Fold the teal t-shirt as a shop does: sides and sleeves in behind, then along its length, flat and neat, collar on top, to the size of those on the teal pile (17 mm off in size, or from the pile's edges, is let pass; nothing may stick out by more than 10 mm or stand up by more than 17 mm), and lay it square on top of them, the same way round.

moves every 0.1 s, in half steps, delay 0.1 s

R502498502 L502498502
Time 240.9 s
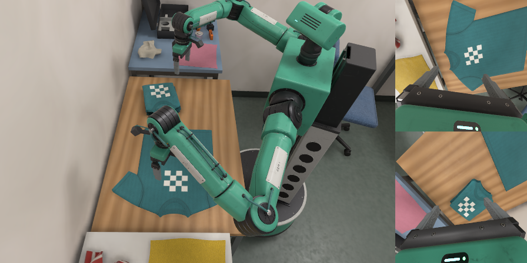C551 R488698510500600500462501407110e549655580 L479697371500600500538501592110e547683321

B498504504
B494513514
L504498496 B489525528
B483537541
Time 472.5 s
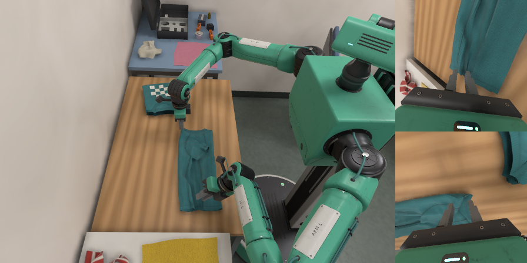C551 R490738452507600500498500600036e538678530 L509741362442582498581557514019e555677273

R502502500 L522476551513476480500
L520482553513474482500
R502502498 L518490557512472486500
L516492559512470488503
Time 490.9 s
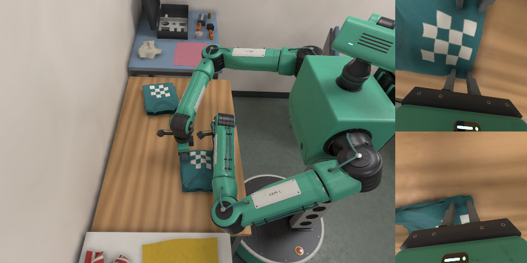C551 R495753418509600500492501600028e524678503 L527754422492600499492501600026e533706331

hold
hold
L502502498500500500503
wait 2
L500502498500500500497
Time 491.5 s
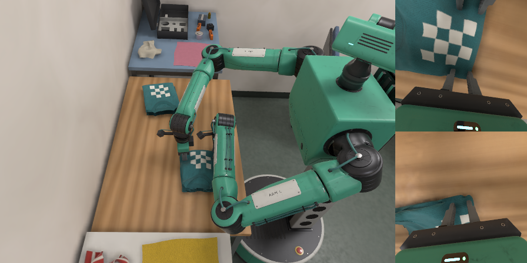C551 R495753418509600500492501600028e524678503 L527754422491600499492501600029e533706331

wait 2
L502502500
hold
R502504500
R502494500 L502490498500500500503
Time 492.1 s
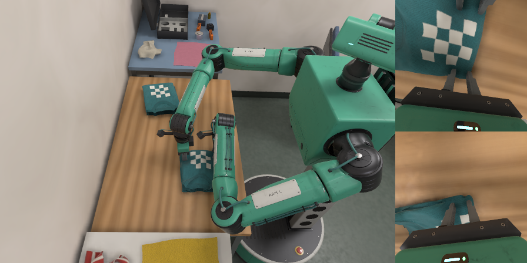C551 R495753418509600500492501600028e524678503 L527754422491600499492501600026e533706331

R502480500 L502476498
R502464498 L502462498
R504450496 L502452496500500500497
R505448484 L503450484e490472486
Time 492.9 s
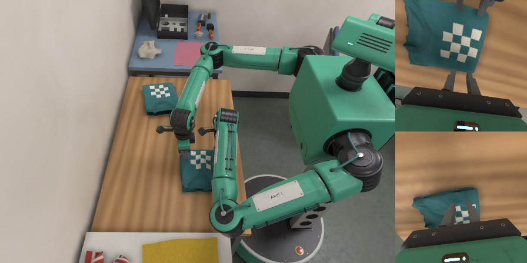C551 R496740411509600500492501600028e522672499 L527741414491600499492500600026e531700326

R506496444 L508498446500500500503
R506498454 L506500454
R505498466 L505500466
R503498482 L503498482
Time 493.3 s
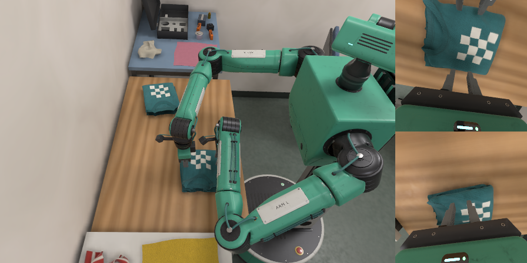C551 R497740400509600500492500600028e520673489 L528741403491600499492500600029e534700314

hold
hold
hold
hold
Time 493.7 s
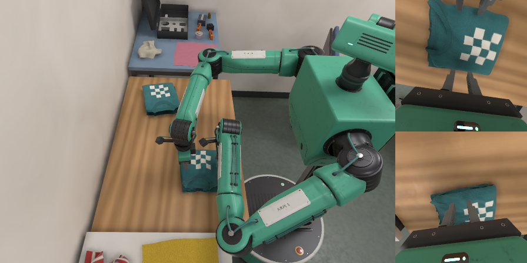C551 R497739399509600500492501600028e519673487 L528741402491600499492500600029e535699312

hold
hold
hold
L500500498
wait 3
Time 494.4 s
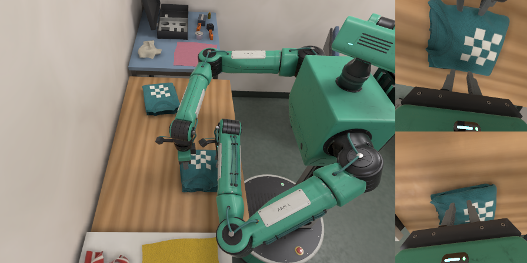C551 R497739399509600500492501600028e519673487 L528741401491600499492500600029e535699311

R504512502 L500512502
R504528504 L498526504
R504540506 L500538506
R502542506 L500542506
R502542506 L502540506
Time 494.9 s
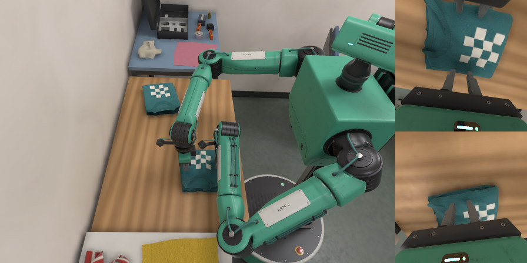C551 R497743399509600500492501600028e520675487 L527744402491600499492500600029e536702312

R502536504 L502536504
R502528502 L502526502500500500497e504506498
R502518500 L502520500
R502510500 L500510500
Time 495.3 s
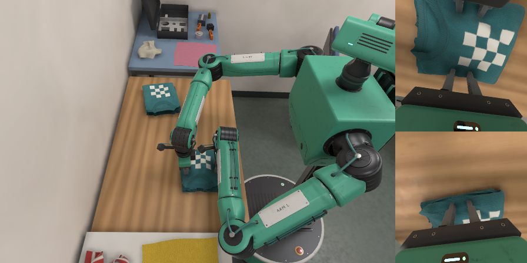C551 R497752400509600500492501600028e521679487 L528753403491600499492501600029e538705312

hold
R502500502 L500496500
R502490500 L500486500
R502472498 L502472498
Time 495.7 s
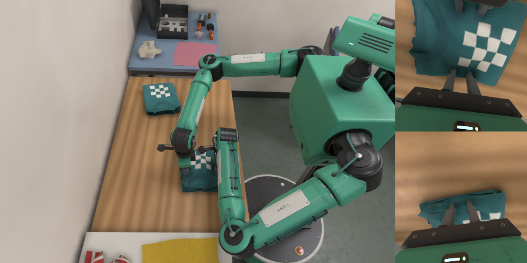C551 R497753400509600500492501600028e521680487 L528754403491600499492501600026e538705312

R502460498 L502460496500500500503
R502468498 L504470496
L504486500
L502498500
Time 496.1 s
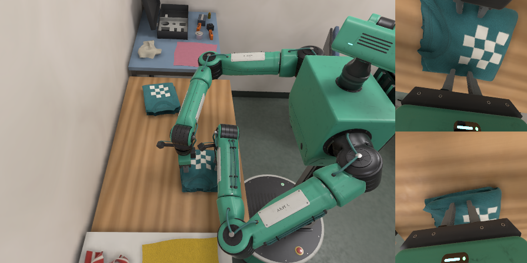C551 R497747399509600500492501600028e520677487 L528748402491600499492500600029e537703312

hold
hold
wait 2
R502486498 L502486498
R502474494500500500504 L504476494500500500504
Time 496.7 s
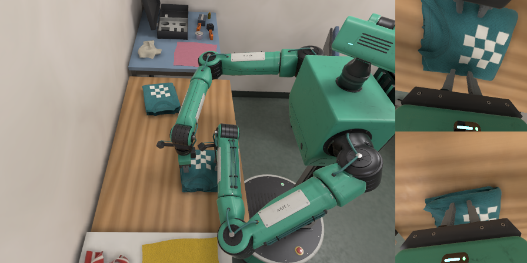C551 R497747399509600500492501600028e520677487 L528748402492600499492500600029e537702312

R502468486 L506470486
R501470476500500500505 L507470478500500500504
R503476462 L507476464
R504484452500500500503 L506484452500500500503
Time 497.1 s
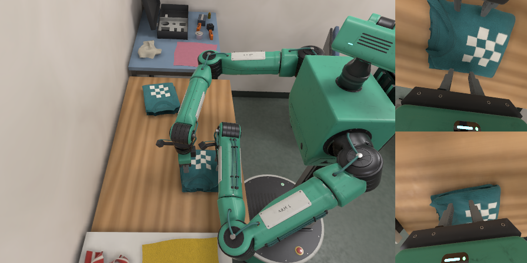C551 R497742396509600500492501600037e519674485 L528743399492600499492500600037e537700309

R506494450 L506496450
R506504456 L506504456
R507510466 L505512468e519494465
R505512478 L503512478
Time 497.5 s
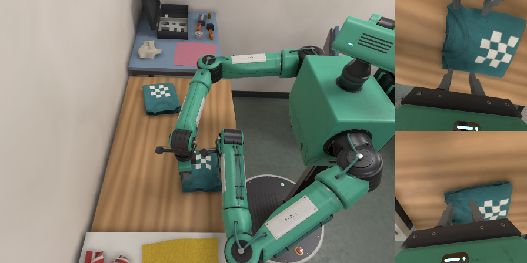C551 R498740388509600500492500600040e518674475 L529741390492600499492500600040e541699299

R502508490 L502508490
hold
R502498502
hold
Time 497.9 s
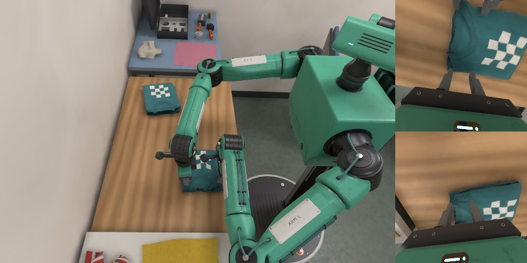C551 R498742383509600500492500600040e519675472 L529743386492600499492500600040e543698296

hold
hold
R496504510 L496504510
R493512518 L493512516
R495520516 L495520516
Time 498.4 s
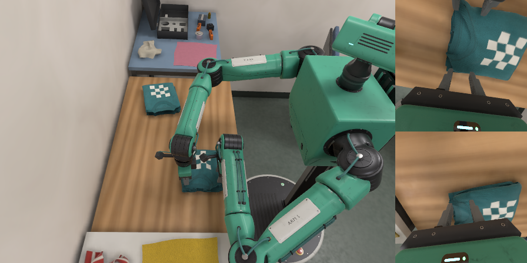C551 R498743384509600500492500600040e519675473 L529744387492600499492500600040e543698297

R498524508 L500524508
R502526500 L502526500
R504528496 L502528496
R504528496 L502526496
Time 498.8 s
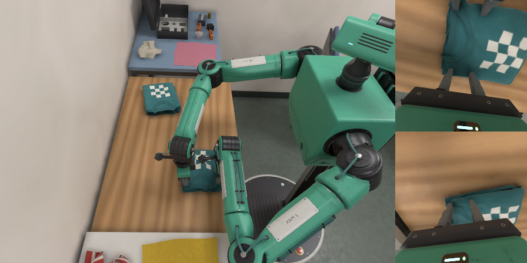C551 R497748385509600500492501600040e519678473 L528750388492600499492500600040e543701298

R502524498 L502522498
R502516500500500500497 L502516500500500500497
R502512502500500500492 L502512502500500500492
L502506504
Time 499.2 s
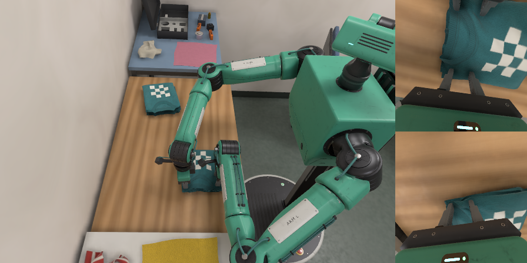C551 R497753385509600500492500600033e520681472 L528754388492600499492500600032e545703297

R500504506500500500496 L502504504500500500496
R500504508 L500504506
R500504508500500500494 L500504506500500500494
R500504508 L500502508
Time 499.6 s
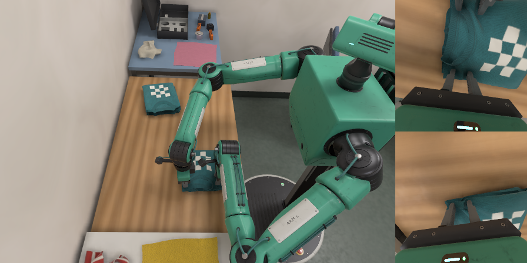C551 R497753385509600500492500600029e520681472 L528754388492600499492500600029e545703298

R502504508500500500494 L500504508500500500495
R500504510 L500504508
R500504510500500500495 L502504508500500500494
R500504510 L502504508
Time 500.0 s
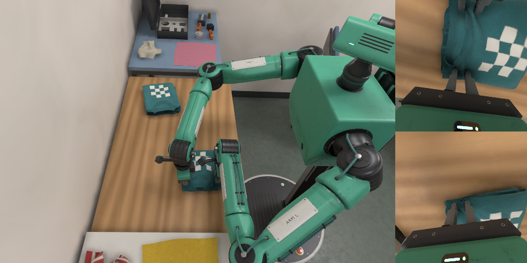C551 R497753386509600500491501600015e520681473 L528754389491600499492500600014e544704299

R502504510500500502494 L502504508500500500495
R502504510 L500504508
R502504510 L500504508
hold
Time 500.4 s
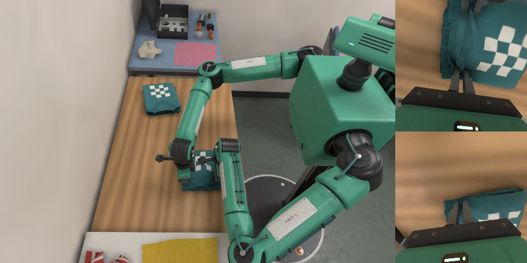C551 R497753387508600500491501600010e520681475 L528754390491600499492500600009e544704300

L502504506
R500504504500500500497 L502504504500500500497
hold
hold
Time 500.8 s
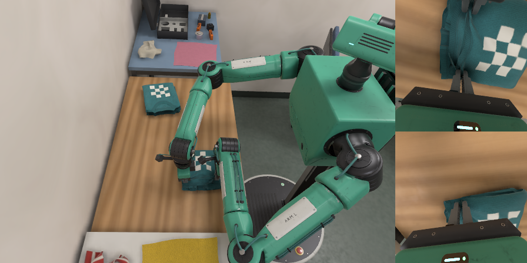C551 R497753388508600500491501600007e520681475 L528754391491600499492500600005e543704301

R502506504502502500500
hold
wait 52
R500504504 L502502502500500500503
R500502504500500500506 L502502502500500500508
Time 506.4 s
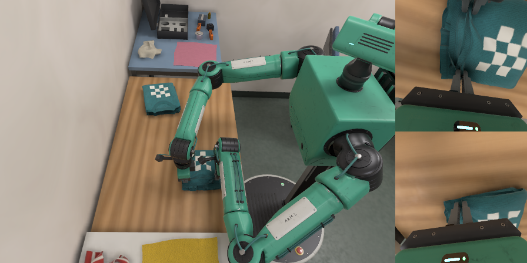C551 R497753388509600500492501600007e520681475 L528754391491600499492500600005e543704301

R502502502 L502502500
R504502498500500500507 L502502496500500498507
R504502494 L504502494
R504502494500500500507 L504502494500500500507
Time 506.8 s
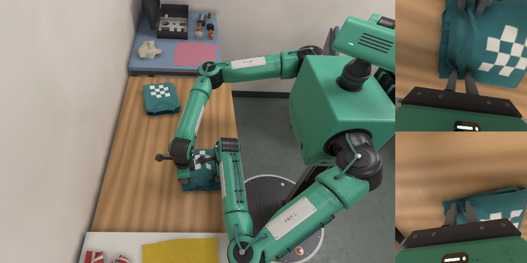C551 R497753388509600500492501600020e520681475 L528754391491600499492500600020e544704300

R504502494 L502502492
R502502494500500500507 L502502492500500500508
R504502494 L502502494
R504502494500500500507 L502500494500500500507
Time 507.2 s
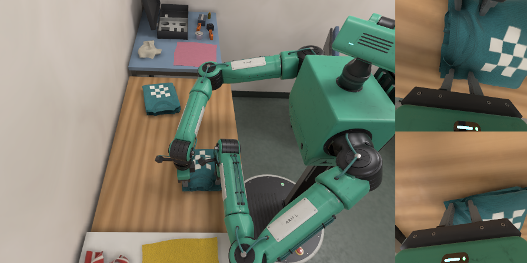C551 R497753386509600500492501600034e520681473 L528754389491600499492500600034e544704299

R502502494 L502500494
R502500496 L502502494
L502502496
L502500496
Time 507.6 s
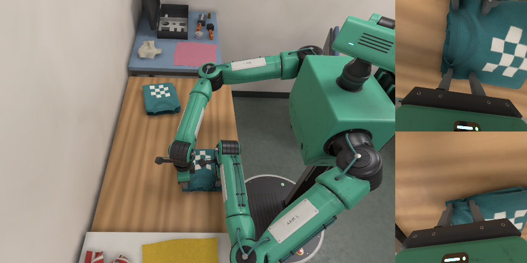C551 R497753385509600500492500600041e520681472 L528754388491600499492500600041e545703297

R502492498 L502492498
R502482498 L502482500e492488500
R504472498 L502472500e488482500
R502468500500500500503 L504468500500500502503
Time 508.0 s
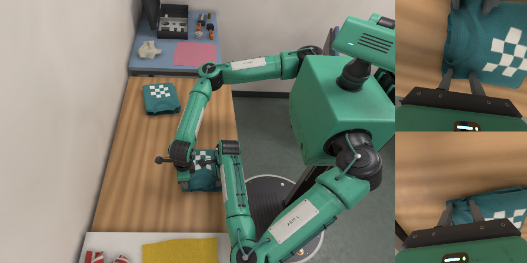C551 R497752384509600500492500600041e520680472 L528753387491600499492500600041e545702297

R500464498504500494500 L508468498500500508500
R500466496510500486500 L512470496502500514500
R500478494511500484500 L514480496503500516500
R498490494510500486500 L514490496503500516500
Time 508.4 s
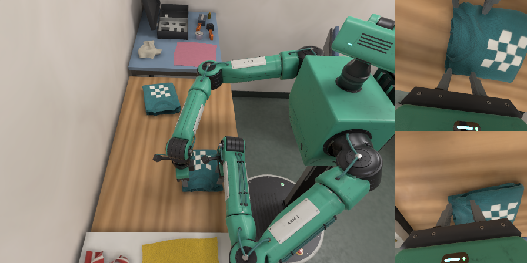C551 R497746384512599502492499600044e519677469 L529747387488599500492499600044e544700296

R500496498506500492500 L510498500502500510500
hold
hold
L502498502
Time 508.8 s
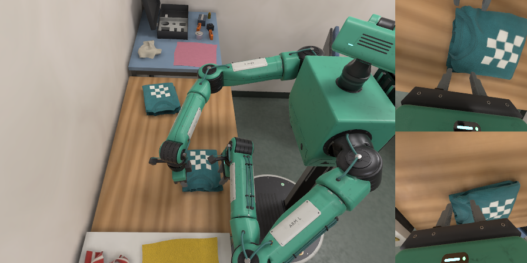C551 R496744383520598508492493599044e519677464 L531745386479598502492496600044e545700294

R500500502 L502500502
R498508504 L502508502
R496518506 L504518502502500500500
R496526504 L504526502
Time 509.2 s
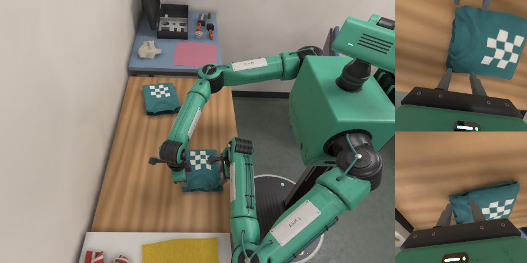C551 R496744383520598508492494599044e519677464 L531746386479598502492497600044e545700294

R500530502 L502530502
R502528502 L502528502
R502524502 L500522502
R502518502 L502518504
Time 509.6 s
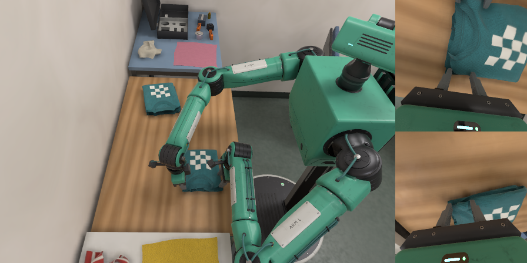C551 R495750383520598508492494599044e520680464 L531752386479598502492496600044e548703293

R502514502500500500495 L502514502500500500495
R502508504 L502508504
R502502506500500500494 L502502504500500500490
R500500508502500502500 L502502506
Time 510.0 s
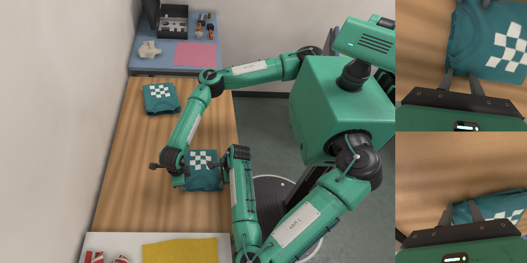C551 R495754383520598508492493599039e520682463 L531755386479598503492496600040e548705294

R500500508502500502495 L500502508500500500494
R500500508502500500500 L500502508502500500500
R500500508502500500495 L500502508502500500495
R500500508504500500500 L502502508502500500500
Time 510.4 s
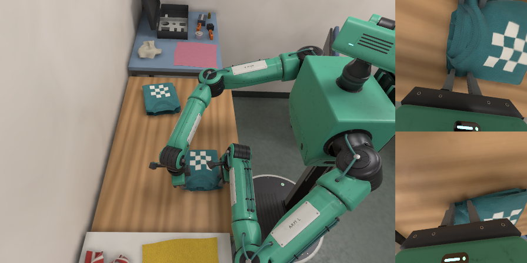C551 R495754384520598509491492599029e520681463 L531755387479598503492495600029e548705294

R502500508504500500494 L502502508502500500494
R502500510504500502500 L502502508
R502500510504500502495 L500502508502500500495
R500500510506500500500 L500502510504500500500
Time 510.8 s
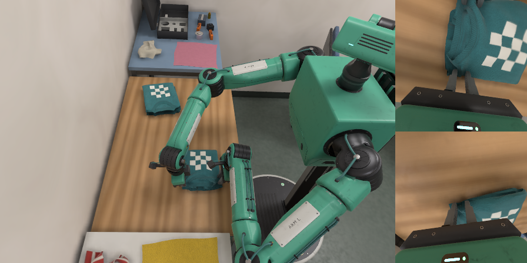C551 R495753385520597512492490599019e520681463 L531755388478598504492494599019e548705295

R500500508506500500495 L500502508504500500494
R500500508508500502500 L500502508506500500500
R502500508508500502500 L502502508e502498494
Le500496496
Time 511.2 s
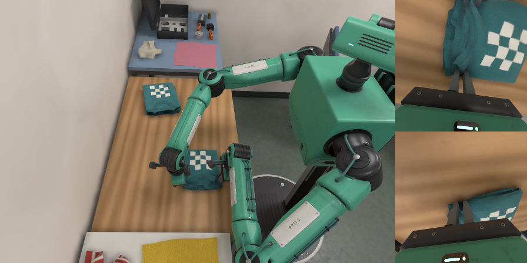C551 R495754387520597516492485599011e520680462 L531755390478597507492491599010e548706295

R500500506 L502502504502500498500
hold
R500500504500500500496 L502502502500500500497
hold
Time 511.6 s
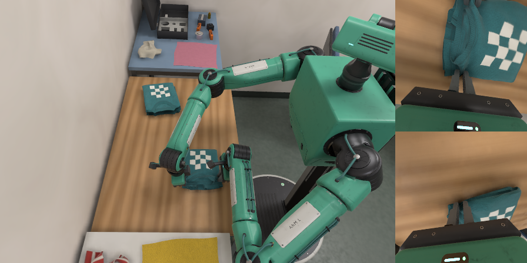C551 R495754387520596518492483598011e520680461 L531755390478597509492489599009e549705294

hold
hold
hold
L502502502500500498490
hold
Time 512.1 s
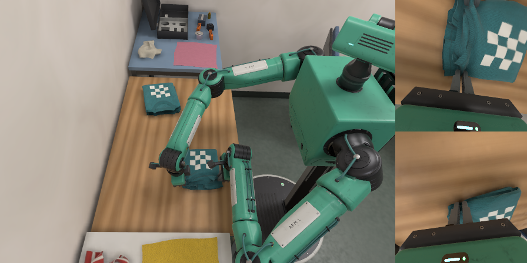C551 R495754387520596518492483598007e520680461 L531755390478597509492489599004e548705294

hold
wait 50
R502492504500500502500 L502494502
R502484506498500504500 L502486504502500498500
R500474508496500504500 L502476506
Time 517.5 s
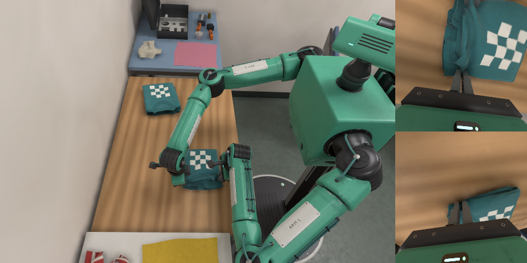C551 R495753387519596518492483598007e520680461 L531754390478597509492489599004e548705294

R500466508494498504500 L500466510504500498500
R500462510494498504500 L502462512502500498500
R500462514494498504500 L502460514
R501462516494500504500 L503464516498500498500
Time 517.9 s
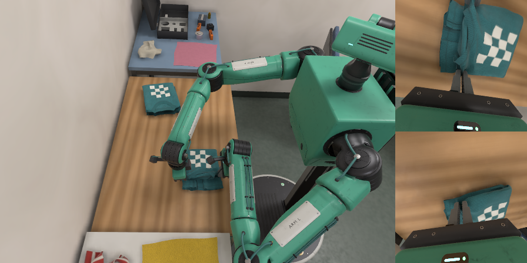C551 R495747389516597515491486599007e519676466 L531748392480597511492487599004e547704295

R501466518494500504500 L501466518496500498500
R500474514496500504500 L501474516496500498500
R500480512 L500482512496500498500e482488515
R500488506 L502490506e488490508
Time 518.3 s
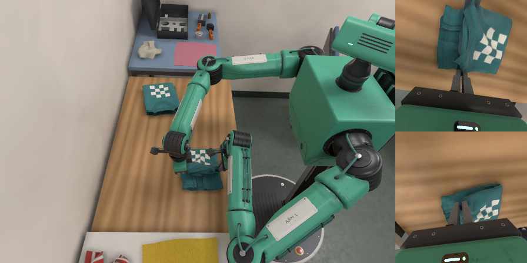C551 R495740392513598512491490599007e518673473 L531741395482598509492489599004e542701299

hold
R502498502 L502498502
hold
R502498502498500500500 L502498502
